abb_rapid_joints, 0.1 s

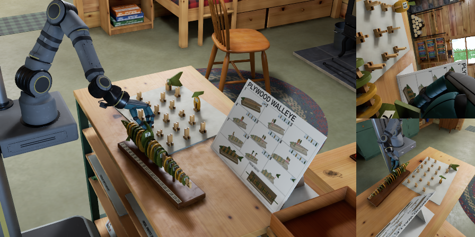R joints -23 31 -81 132 112 48 -155, 376 -299 154, 18 -51 -84, 98 17 10, 2, tips 13 31 104, 18 45 105, 4 46 105. Torso joints 582. Base. Camera -122 -1597 1059, 36 76 -53, 90 -43 0
MoveAbsJ [-22.7,30.6,-81.2,132.2,111.7,48.4,-154.9], vmax, fine, tool0;
g_MoveTo 1.7;
Set_thumb [13.4,30.8,104.1];
Set_index [18.2,44.5,105.1];
Set_middle [3.9,45.7,105.1];
Set_torso [582.0];
Set_base [0.0,0.0,0.0];

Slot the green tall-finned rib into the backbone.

MoveAbsJ [-21.1,31.6,-79.4,132.6,113.7,49.1,-156.4], vmax, fine, tool0;
g_MoveTo 0.0;
Set_thumb [13.5,41.5,99.9];
Set_index [17.2,36.6,101.8];
Set_middle [4.1,42.2,103.6];
Set_base [0.0,-0.2,0.0];
